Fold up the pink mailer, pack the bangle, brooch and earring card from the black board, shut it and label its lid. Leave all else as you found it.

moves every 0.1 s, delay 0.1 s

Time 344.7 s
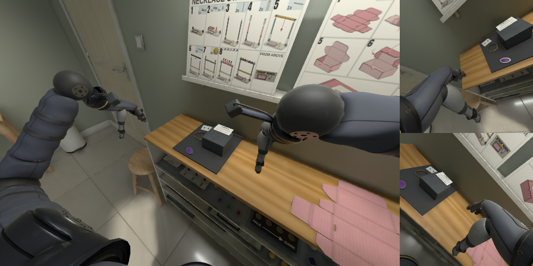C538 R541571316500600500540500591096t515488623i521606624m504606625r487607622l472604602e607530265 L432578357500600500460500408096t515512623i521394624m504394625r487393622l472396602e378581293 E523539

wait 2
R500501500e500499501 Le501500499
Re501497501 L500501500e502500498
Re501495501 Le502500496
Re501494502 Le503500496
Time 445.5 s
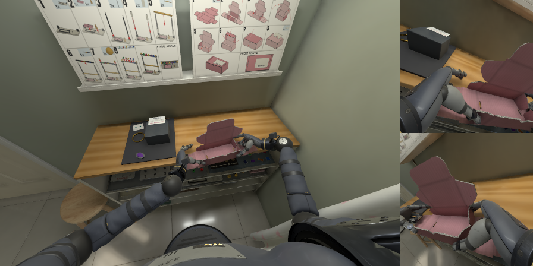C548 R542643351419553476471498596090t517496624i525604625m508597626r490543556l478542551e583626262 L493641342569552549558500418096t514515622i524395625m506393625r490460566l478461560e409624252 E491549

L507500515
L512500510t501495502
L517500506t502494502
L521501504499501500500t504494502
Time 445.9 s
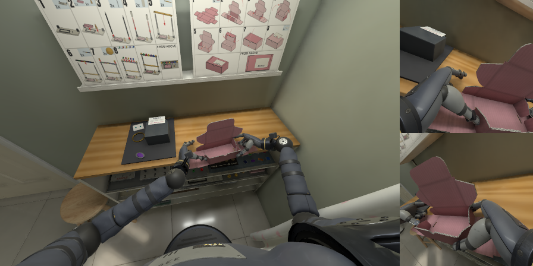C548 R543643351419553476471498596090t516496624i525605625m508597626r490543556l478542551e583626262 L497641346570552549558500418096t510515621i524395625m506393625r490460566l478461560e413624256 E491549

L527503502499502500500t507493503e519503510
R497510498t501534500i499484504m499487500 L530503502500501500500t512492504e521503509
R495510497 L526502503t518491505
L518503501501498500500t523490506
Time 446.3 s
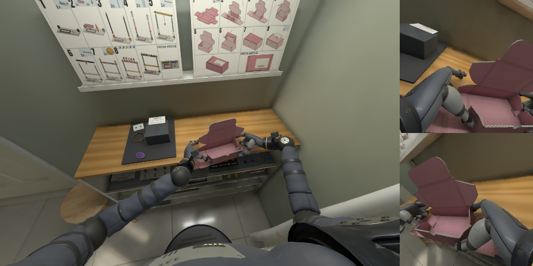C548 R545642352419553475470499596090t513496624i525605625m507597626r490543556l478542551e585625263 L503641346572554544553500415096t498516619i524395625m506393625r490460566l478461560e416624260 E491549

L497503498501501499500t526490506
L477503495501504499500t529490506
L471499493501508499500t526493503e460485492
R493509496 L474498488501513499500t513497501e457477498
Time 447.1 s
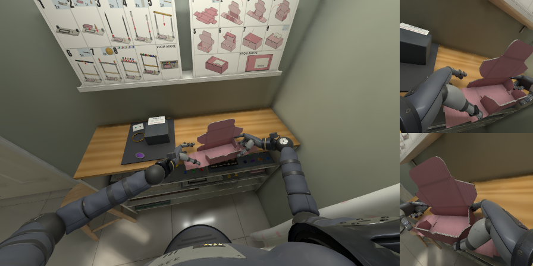C548 R543643351419553476471498596090t517496624i526605625m508597626r490543556l478542551e583626262 L492641339583553517519500402096t518511624i524395625m506393625r490460566l478461560e391608262 E491549

L516503493500512500500
L511502477499508500500
L508501476499505500500t499500500
L509501485500503500500
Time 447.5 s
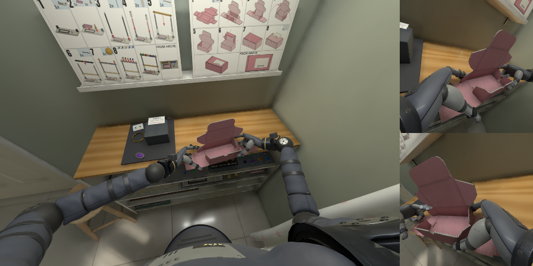C548 R543643351419553476470498595090t517496624i526604625m508597626r490543556l478542551e583626262 L498641331585553505506500400096t515512623i523392624m506393625r490460566l478461560e390606264 E491549

L512501494500503500500
L515500500500503500500
L517500506500503500500i501502501
R498508499 L518501510500503500500i502502501
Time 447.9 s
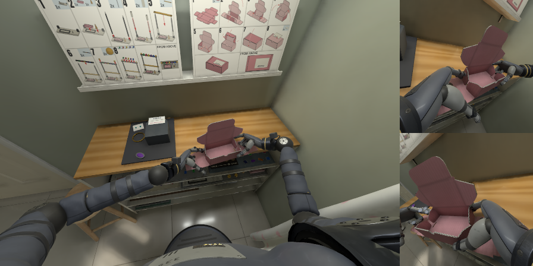C548 R543643351419553476471498596090t517496624i525605625m508597626r490543556l478542551e583626262 L502641331585553503504501400096t515512623i521393624m506393625r490460566l478461560e393607266 E491549

L523502510i503503501
L527502508e517499520
L525502504i507505502e514497519
L518501500i509509504
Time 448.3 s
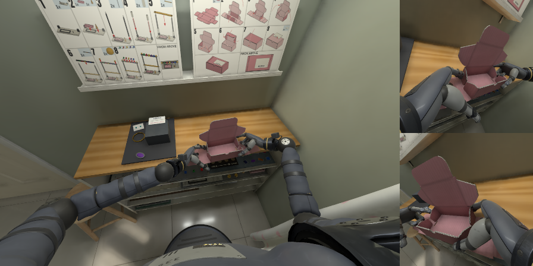C548 R546642352418553480475498597090t517496624i523605624m506597625r490543556l478542551e584626261 L506641335584554507507502400096t515512623i517388621m505393625r490460566l478461560e397609269 E491549

L501502493i510511504
L484501486i511513505m502502500
R489509495 L476499486500508503500i509513505m501501500
R492508497 L475497490502509507500i506509503
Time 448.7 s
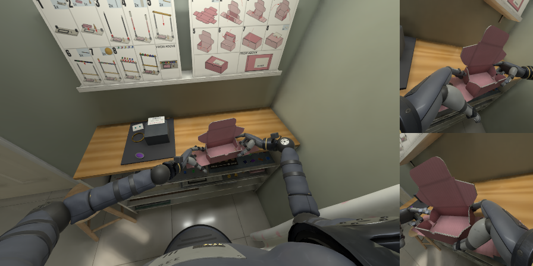C548 R543643351418553477472498596090t517496624i525605625m508597626r490543556l478542551e583626261 L500641330584555503502501400096t515512623i527399626m507394625r490460566l478461560e391605266 E491549

R495508498 L477496496504510511500i499499500
L482495499506511513500i496494498
L485494499506512514500
L486494499506512514500
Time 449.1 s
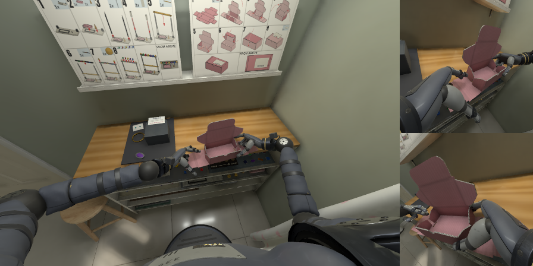C548 R543643351419553477471498596090t517496624i525605625m508597626r490543556l478542551e583626261 L490639328570571495484509402096t515512623i524397625m507394625r490460566l478461560e383590272 E491549

L485494500506512514500i499497499
L486494499505512514500e495456520
L486495499505511514500e498457519
L487495498506511514500
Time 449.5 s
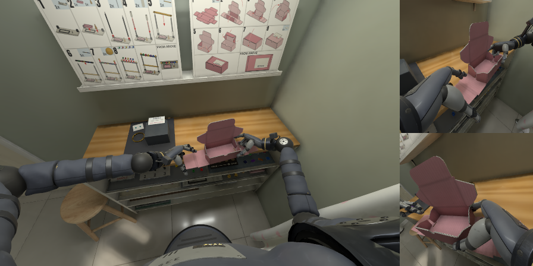C548 R543643351419553477471498596090t517496624i525605625m508597626r490543556l478542551e583626261 L484637327555583492467512406096t515512623i524395624m507394625r490460566l478461560e380572280 E491549

L488496497507511513500
L489498496508511512500
L489501493511511508500
L489503492515510504500
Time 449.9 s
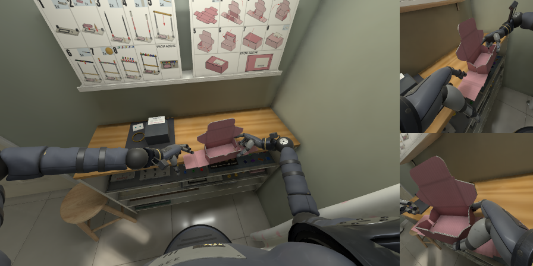C548 R543643351418553476471498596090t518496624i526605625m508597626r490543556l478542551e583626261 L478636324538592498448520417096t515512623i524394624m507394625r490460566l478461560e379563281 E491549

L489505491516509502500
L489505491516509502500
L490506490516510502500
L490507490516510501500
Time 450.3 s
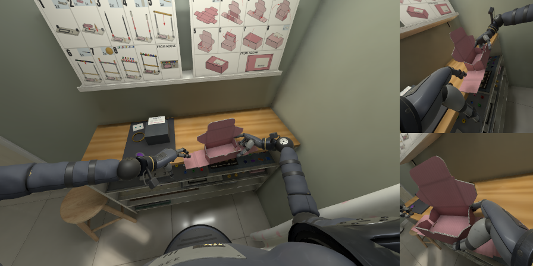C548 R543643351419553476471498596090t518496624i525605625m508597626r490543556l478542551e583626261 L473638320537592516436537433096t515512623i524394624m507394625r490460566l478461560e373571270 E491549

L490507490516509501500
L491506491515509501500
L494504494510506501500
hold
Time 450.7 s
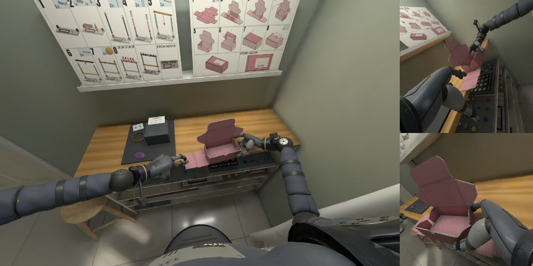C548 R543643351419553477471498596090t518496624i525605625m508597626r490543556l478542551e583626261 L470640317537588529429547448096t515512623i524394624m507394625r490460566l478461560e369579259 E491549

Rt498534500 L500501501
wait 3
L500501502
hold
L500501502
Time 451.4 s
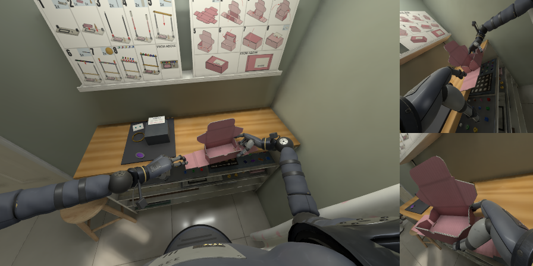C548 R543643351419553476471498596090t518496624i525605625m508597626r490543556l478542551e583626261 L470640318538588528429547447096t515512623i524394624m507394625r490460566l478461560e369579259 E491549

hold
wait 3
Le500507493
Le501511490
Le501511490
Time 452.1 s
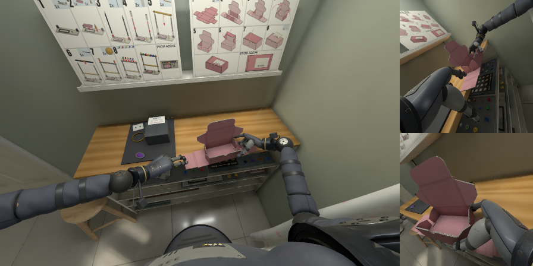C548 R543643351419553476471498596090t517496624i525605625m508597626r490543556l478542551e583626261 L470641318538588528429547447096t515512623i524394624m507394625r490460566l478461560e369582256 E491549

Le501510491
Le501511490
Le502511491
Rt497534500 Le502511491
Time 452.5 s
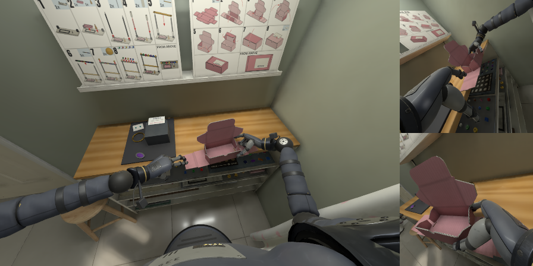C548 R543643351419553476471498596090t517496624i525605625m508597626r490543556l478542551e583626261 L470641318537588528429547447096t515512623i524394624m507394625r490460566l478461560e370586253 E491549

Le503512490
Le504514488
Le505515487
Le506517486
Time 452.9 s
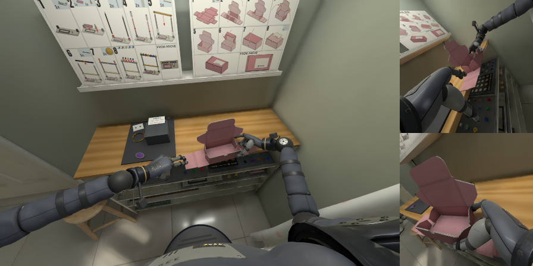C548 R543643351419553476471498596090t517496624i525605625m508597626r490543556l478542551e583626261 L470641318538588528429547447096t515512623i524394624m507394625r490460566l478461560e371592248 E491549

Le508519485
Le510521483
Le513524481
Le516526480
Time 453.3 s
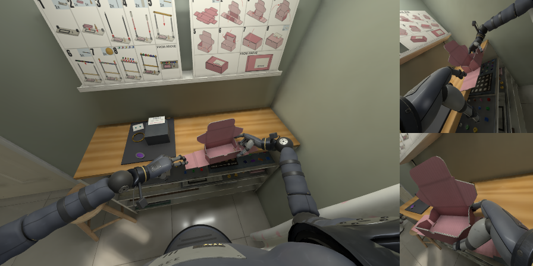C548 R543643351419553476471498596090t517496624i525605625m508597626r490543556l478542551e583626261 L470641318538588528429547447096t515512623i524394624m507394625r490460566l478461560e376601240 E491549

Le520528478
Le526530477
Le531532477
Le535531478
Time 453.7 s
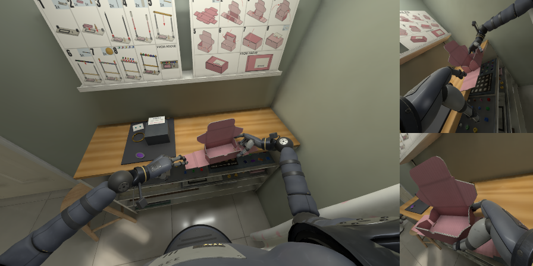C548 R543643351419553476471498596090t517496624i525605625m508597626r490543556l478542551e583626261 L470641318538588528429547447096t515512623i524394624m507394625r490460566l478461560e386614230 E491549

Le525520486
hold
hold
hold
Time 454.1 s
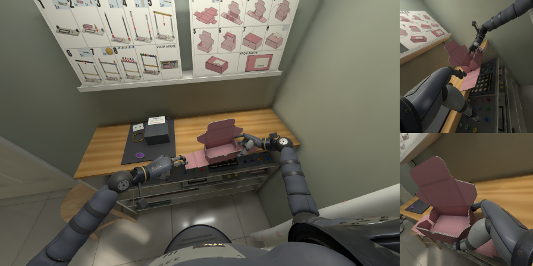C548 R543643351419553476471498596090t517496624i525605625m508597626r490543556l478542551e583626261 L470641318538588528429547447096t515512623i524394624m507394625r490460566l478461560e392619227 E491549

Le511507496
Le524515490
Le532519488
Le535518489
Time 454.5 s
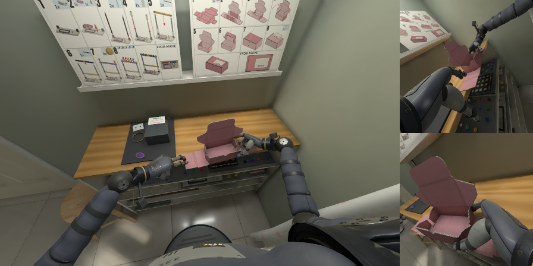C548 R543643351419553476471498596090t517496624i525605625m508597626r490543556l478542551e583626261 L470641318538588528429547447096t515512623i524394624m507394625r490460566l478461560e401624223 E491549

Le538517491
Le540515493
Le541513495
Le530509497
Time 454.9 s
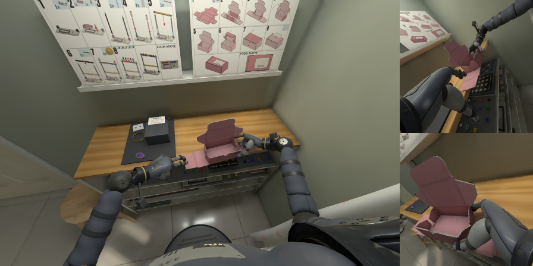C548 R543643351419553476471498596090t517496624i525605625m508597626r490543556l478542551e583626261 L470641318538588528429547447096t515512623i524394624m507394625r490460566l478461560e418631220 E491549

hold
hold
R497506499 L499507503504500494500t500496501i500502500m500502500
R497505499t496529501i498486504m499490500 L499514504508500489500t500487501i500510501m500511500
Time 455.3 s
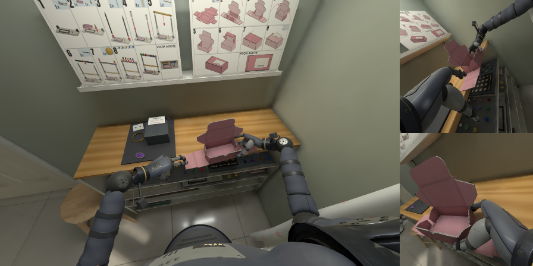C548 R543643351419553476471499596090t517496624i525605625m508597626r490543556l478542551e583626261 L470642318541586530431551449096t515511623i524395625m507394625r490460566l478461560e421631218 E491549

Rt496525501i498488503m499492500 L498517505510500487500t500485501i500513501m500512500
R498505499t497522501i498489503m499493500 L499517505510500487500m500512500
Rt498521501i498490503m499494500 L499518505510500487500i500509499m500512500
Rt498519502i498491503m499495500 L500520504510500487500i500510500m500512500e507501500
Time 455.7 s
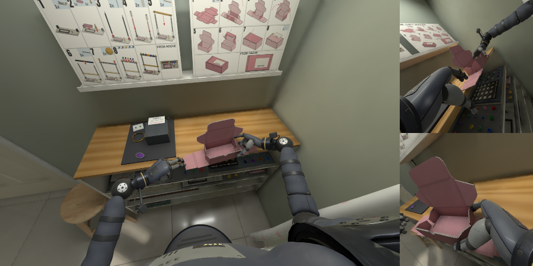C548 R543643351419553476471499596091t516495624i525605625m508597626r490543556l478542551e583626261 L471647320555573541441568456074t515496627i523408626m507407625r490460566l478461560e425632214 E491549

L501529504509500488500t500499498i500511500m500512500e503501505
R499505499t498517501i499492502m499495500 L501536504507500490500t500491499i500512500m500512500e503502511
Rm499496500 L502524503505500494500t500488500i500511500m500510500e503502509
L501508502t500488500i500505500m500505500
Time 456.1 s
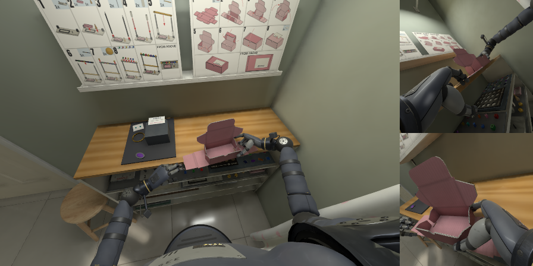C548 R543643351419553476471499596092t516495624i525606624m508597625r490543556l478542551e583626261 L472660321566557549454582466050t515489624i523424626m506424625r490460566l478461560e427632217 E491549

Lt500499500m500501500
Rt498516501 L500500500t500496500i500503500m500503500r500500499l501500499
Lt500498500i500502500m500501500r499500500l501500500
Lt500495500m500501500
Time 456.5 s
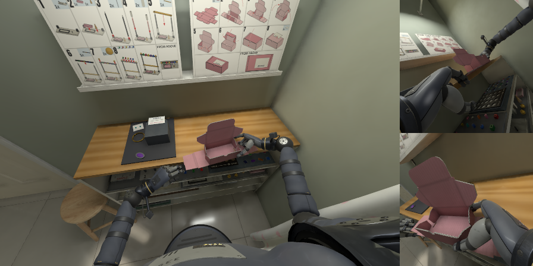C548 R543643351419553476471499596092t516495624i525606624m508597625r490543556l478542551e583626261 L472660322566557549454582466041t515483624i523427626m506427625r490460566l479461559e427632217 E491549

Lt500498500i500501500m500501500
L500500499t500494499i500503499m500503499r500500499l500500499
R498505499t499516501 L499500499t500498500i500499500m499500500r501500500l500499500
Li500499500m500499500l500500501
